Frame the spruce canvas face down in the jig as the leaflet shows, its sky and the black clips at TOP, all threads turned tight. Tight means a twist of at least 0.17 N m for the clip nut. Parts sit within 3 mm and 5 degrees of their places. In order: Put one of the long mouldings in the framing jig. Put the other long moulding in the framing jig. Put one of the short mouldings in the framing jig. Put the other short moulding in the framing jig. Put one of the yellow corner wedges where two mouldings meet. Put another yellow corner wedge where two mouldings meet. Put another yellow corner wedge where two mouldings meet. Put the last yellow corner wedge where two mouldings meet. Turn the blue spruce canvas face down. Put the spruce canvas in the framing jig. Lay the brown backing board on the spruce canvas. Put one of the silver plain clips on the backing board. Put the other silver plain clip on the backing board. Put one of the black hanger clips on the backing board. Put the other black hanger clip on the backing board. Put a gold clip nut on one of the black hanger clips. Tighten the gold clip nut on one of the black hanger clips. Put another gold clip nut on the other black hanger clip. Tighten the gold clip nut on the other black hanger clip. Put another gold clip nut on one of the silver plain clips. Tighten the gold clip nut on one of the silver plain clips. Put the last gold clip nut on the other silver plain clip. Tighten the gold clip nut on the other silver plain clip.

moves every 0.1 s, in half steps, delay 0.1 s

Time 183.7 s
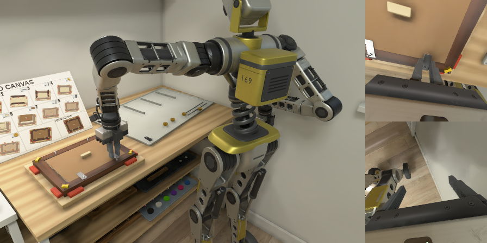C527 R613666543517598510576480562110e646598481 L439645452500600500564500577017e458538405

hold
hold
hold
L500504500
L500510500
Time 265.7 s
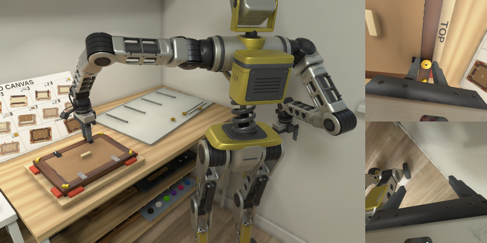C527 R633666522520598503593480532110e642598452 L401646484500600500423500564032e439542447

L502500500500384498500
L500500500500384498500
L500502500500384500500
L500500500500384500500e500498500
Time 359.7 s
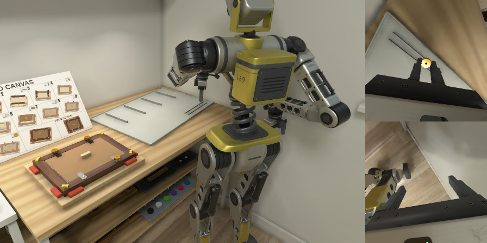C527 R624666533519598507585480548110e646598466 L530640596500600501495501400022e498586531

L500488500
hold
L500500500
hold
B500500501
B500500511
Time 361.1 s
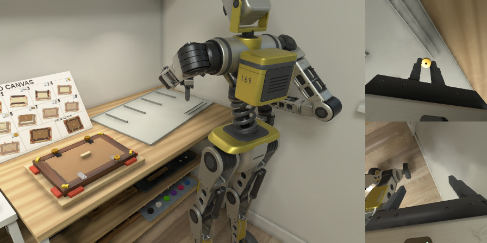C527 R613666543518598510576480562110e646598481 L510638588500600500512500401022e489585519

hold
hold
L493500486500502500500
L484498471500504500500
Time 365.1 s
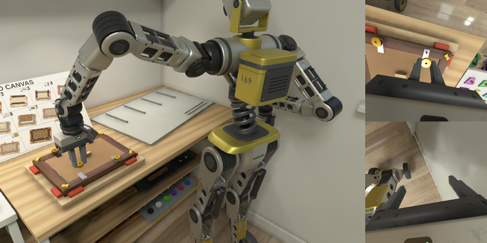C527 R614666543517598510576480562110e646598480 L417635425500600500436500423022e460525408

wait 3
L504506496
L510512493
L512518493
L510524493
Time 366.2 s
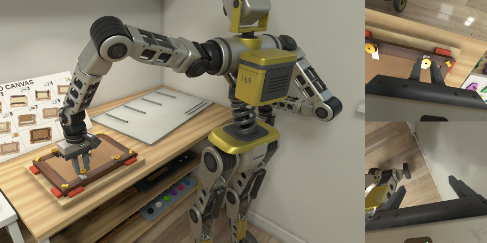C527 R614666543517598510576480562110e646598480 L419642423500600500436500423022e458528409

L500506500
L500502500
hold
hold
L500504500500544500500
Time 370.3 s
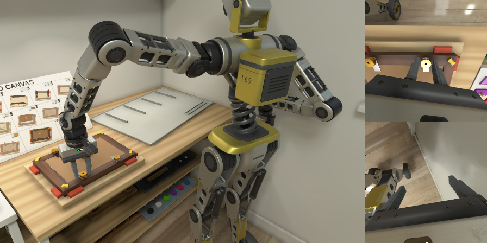C527 R614666543517598510576480562110e646598480 L419645423500600500427500431031e457530409

L500502500500388500500
L500500500500388500500
L500500500500386500500
L500500500500386500500
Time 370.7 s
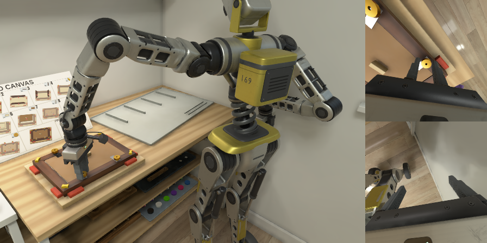C527 R614666543517598510576480562110e646598480 L419645423500600500502500400031e455529412

L500500500500386500500
L500500500500386500500
L500502500500386500500
L500502500500386500500
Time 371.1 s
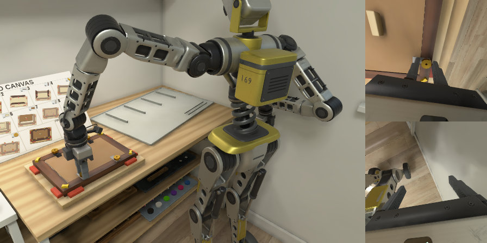C527 R614666543517598510576480562110e646598480 L419645423500600500576500435031e453527415

L500500500500386500500
L500500500500388500500
L500500500500388500500
L500500500500386500500
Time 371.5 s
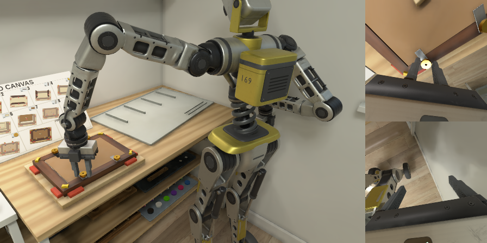C527 R614666543517598510576480562110e646598480 L419646423500600500599500513031e451526419

L500500500500386500500e495496510
L500500500500388500500
L500502500500388500500
L500502500500412500469
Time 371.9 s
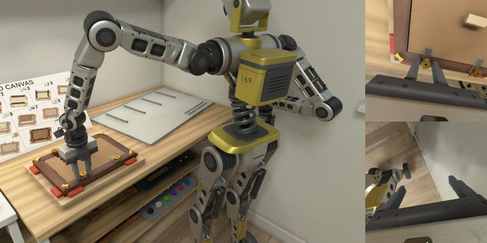C527 R614666543517598510576480562110e646598480 L419646423500600500557500582031e449525422

L500500500500456500500
L500500500500488500500
hold
L500500500500526500500
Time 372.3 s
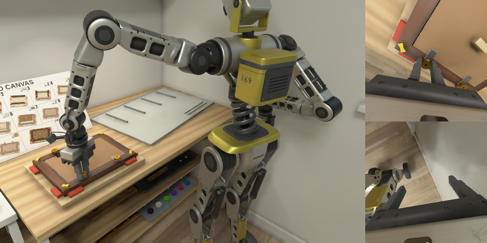C527 R614666543517598510576480562110e646598480 L419646423500600500530500595023e448525425

L500500500500570500500
L500500500500602500500
L500500500500612500500
L500500500500614500500
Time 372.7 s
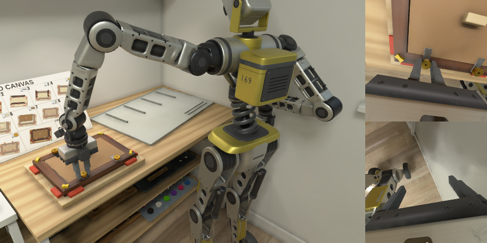C527 R614666543517598510576480562110e646598480 L419646423500600500575500566023e449525422

L500500500500614500500
L500500498500614500500
L500500498500614502500
L500500500500612502500
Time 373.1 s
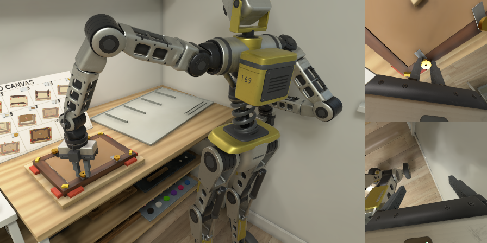C527 R614666543517598510576480562110e646598480 L419646423500600500599500489023e452527417

L498500500500612500500
L498500500500614500500
L498500500500614500500
L498500500500614500500
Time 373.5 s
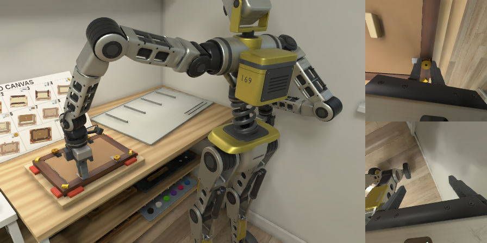C527 R614666543517598510576480562110e646598480 L419646423500600500558500419023e454529413

L498500500500614500500
L498500500502614502500
L498500500502614500500
L498500500500612500500
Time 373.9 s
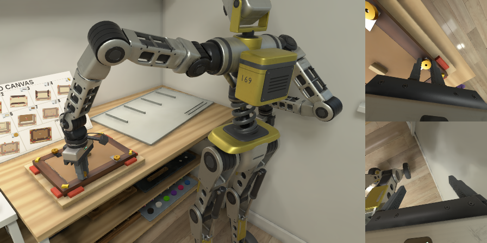C527 R614666543517598510576480562110e646598480 L419646423500600500478500402023e456530410

L498500502500612500500
L498500502500614500500
L500500502502614500500
L500500500502614500500
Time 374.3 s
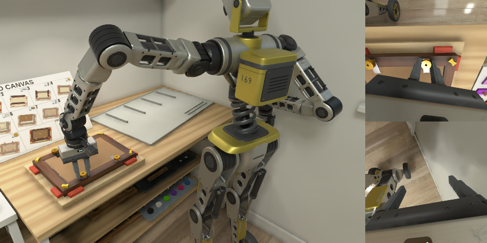C527 R614666543517598510576480562110e646598480 L419646423500600500413500450023e458532408

L500500500500614500500
L500500500500614500500
L500500500500614500500
L500500500500614500500
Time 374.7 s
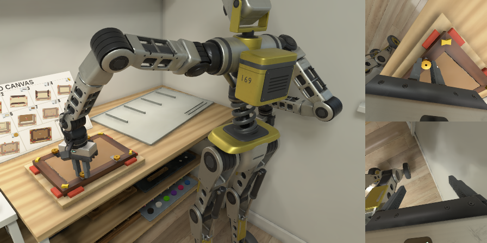C527 R614666543517598510576480562110e646598480 L419646423500600500405500531023e459534406

L500500500500614500500
L502500500500614500500
L502500500500614500500
L502500500500614500500
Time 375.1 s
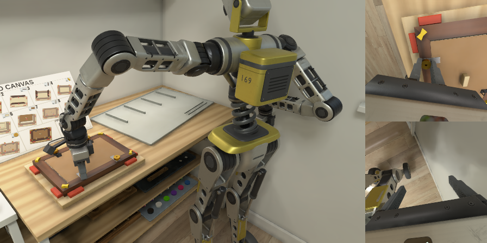C527 R614666543517598510576480562110e646598480 L419646423500600500460500592023e460535404

L500500500500614500500
L500500500500590500500
L500500500500544500500
hold
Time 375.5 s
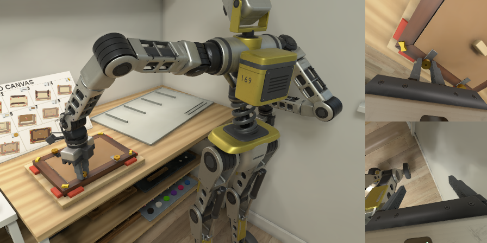C527 R614666543517598510576480562110e646598480 L419646423500600500529500596023e461536403

hold
L500500500500500500510
L500500500500500500509
hold
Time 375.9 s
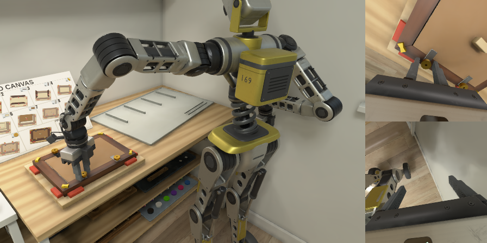C527 R614666543517598510576480562110e646598480 L419646423500600500530500595032e461536403

hold
L500500500500492500500
L500500500500454500500
L500500500500412500500
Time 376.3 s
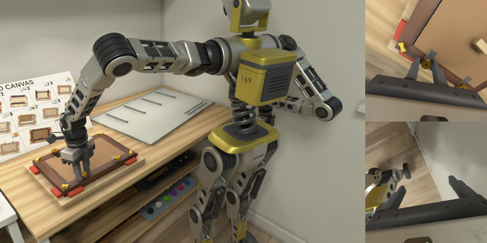C527 R614666543517598510576480562110e646598480 L419646423500600500524500597032e461536403

L500500500500390500500
L500500500500386500500
L500500500500386500500
L500500500500386500500
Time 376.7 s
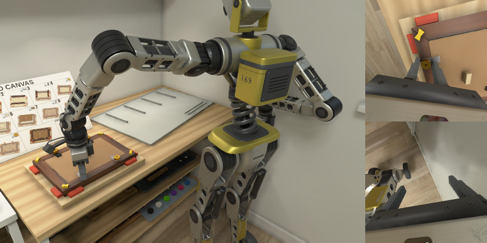C527 R614666543517598510576480562110e646598480 L419646423500600500448500585032e460535404

L500500500500386500500
L502500500500386500500
L500500500500386500500
L500500500500386500500
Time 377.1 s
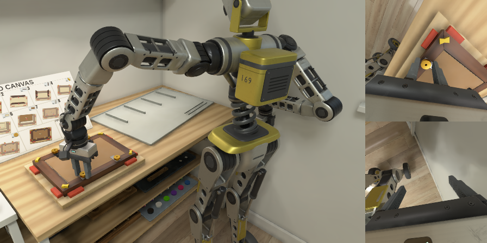C527 R614666543517598510576480562110e646598480 L419646423500600500402500518032e459533406

L500500500500388500500
L502500500500388500500
L500500500500386500500e496494506
L500500500500386500500
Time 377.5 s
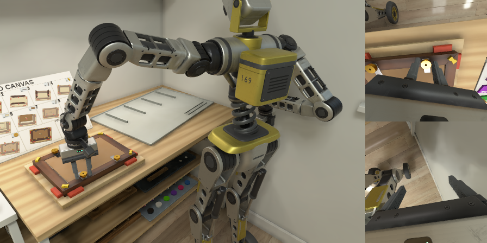C527 R614666543517598510576480562110e646598480 L419646423500600500420500440032e457531408

L500500500500386500500
L502500500500386500500
L500498502502386500500
L500498500500386500500
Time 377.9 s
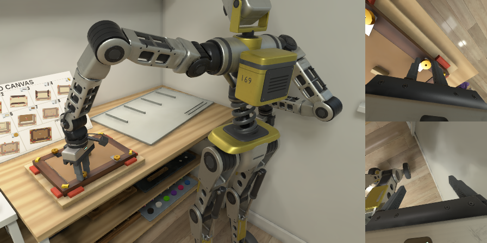C527 R614666543517598510576480562110e646598480 L419646423500600500492500400032e456530410

L500500498500386500500
L500500500500386500500
L500500500500386500500
L500500500500386500500
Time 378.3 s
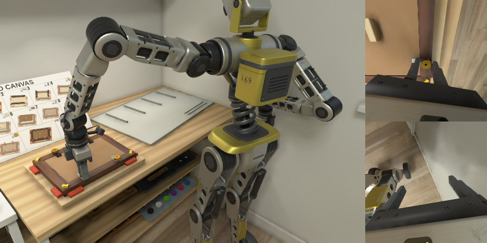C527 R614666543517598510576480562110e646598480 L419646423500600500569500427032e454528413

L500500500500388500500
L500500500500388500500
L500500500500386500500
L500500500500386500500
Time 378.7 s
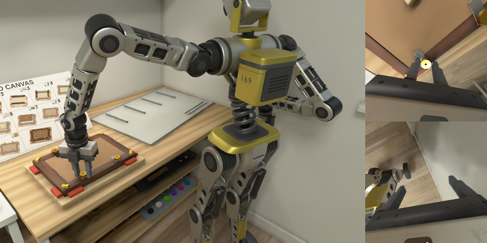C527 R614666543517598510576480562110e646598480 L419646423500600500600500502032e452527417

L500498500500386500500
L500498500500386500500
L500500500500388500500
L500500500500396500469
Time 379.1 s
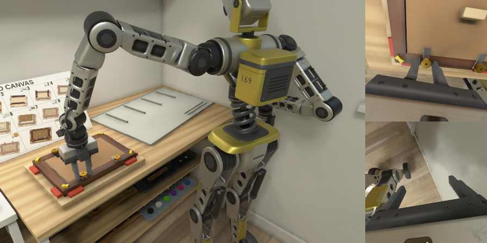C527 R614666543517598510576480562110e646598480 L419646423500600500557500582032e449525422

L500500500500434500500
L500500500500474500500
hold
L500500500500508500500
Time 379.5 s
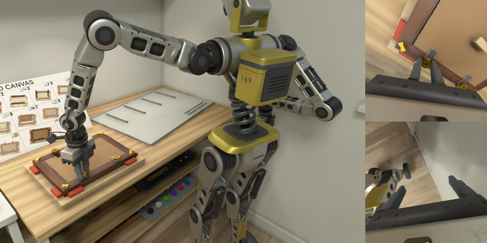C527 R614666543517598510576480562110e646598480 L419646423500600500529500596023e449525424

L500500500500548500500
L500500500500590500500
L500500500500610502500
L500500500500614502500
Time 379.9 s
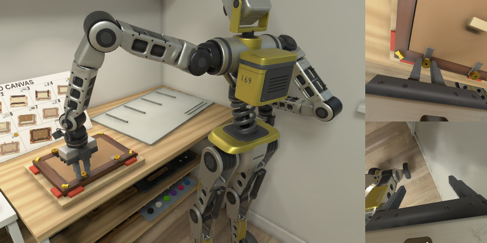C527 R614666543517598510576480562110e646598480 L419646423500600500567500574022e450525422

L500500500500614500500
L500500500500614500500
L500500500500612500500
L502500500500612500500
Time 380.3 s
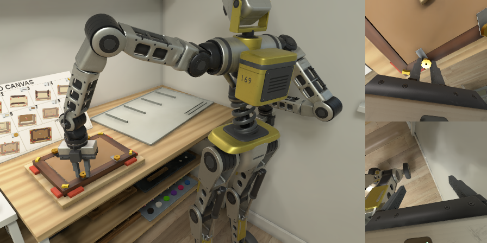C527 R614666543517598510576480562110e646598480 L419646423500600500599500489022e453527416

L502500500500614500500
L502500500500614500500
L502500502500614500500
L502500500500614500500
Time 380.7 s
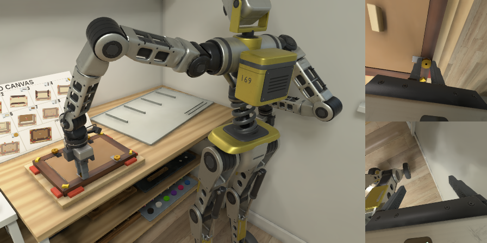C527 R614666543517598510576480562110e646598480 L419646423500600500566500425022e455529413

L502500500500614500500
L502500500500614500500
L502502500500614498500
L502502500500612498500
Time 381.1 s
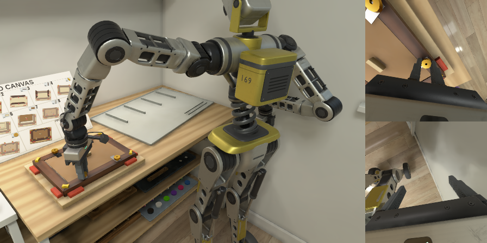C527 R614666543517598510576480562110e646598480 L419646423500600500478500402022e457531409

L502502498500612500500
L502502498500614500500
L502502498500614500500
L502502498500614500500
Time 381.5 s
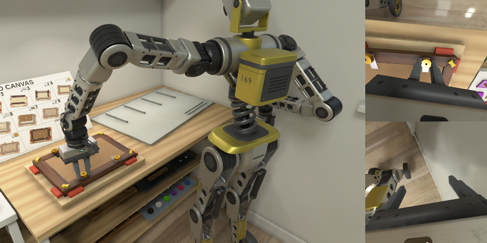C527 R614666543517598510576480562110e646598480 L419646423500600500413500451022e458532407

L502502498500614500500
L502502498500614500500
L500502496500614500500
L500502496498614500500
